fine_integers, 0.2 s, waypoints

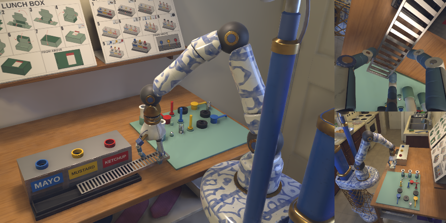R 368 226 58, 0 -5 -100, 100 -2 0, 64, tips 0 -38 150, 32 26 149, -33 26 149. Base. Camera -503 747 790, 73 -49 -47, -54 -84 2
36775,22591,5757,22153,21779,-545,6444,0,-3765,14957,3196,2593,14949,-3255,2630,14899,0,0,0

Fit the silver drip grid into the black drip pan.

36716,22606,5628,22179,21809,-460,4937,0,-748,14003,2441,825,14667,-2622,892,14678,3,-3,0
